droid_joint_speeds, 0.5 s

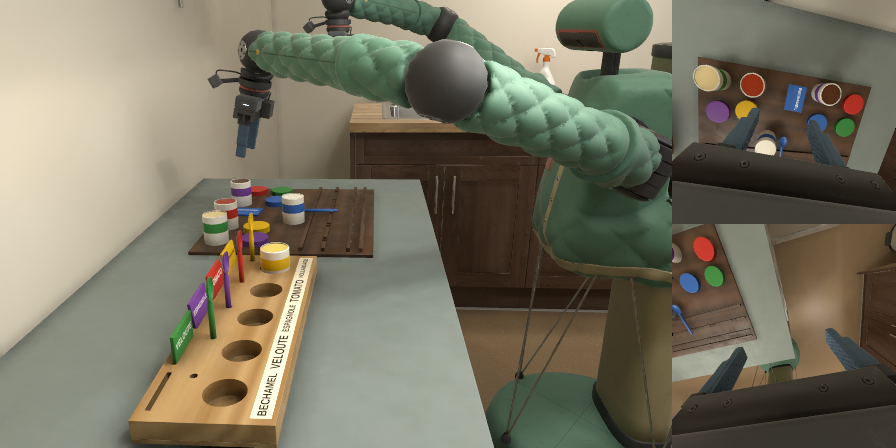R joints 133 46 -109 103 -60 97 -127, 703 -232 294, 0 0 -100, 0 -100 0, 110. L joints 116 36 -104 89 102 -82 47, 885 160 177, 21 -6 -98, -7 -100 4, 66. Torso joints 476. Base. Camera 595 1368 429, 7 -94 -34, -100 -7 -1

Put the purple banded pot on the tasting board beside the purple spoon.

[0.00, 0.00, 0.00, 0.01, 0.00, 0.00, 0.00, 0.00, -0.19, -0.42, -0.03, -0.44, 0.16, -0.15, 0.07, 0.40, 0.004, 0.000, 0.000, 0.000]
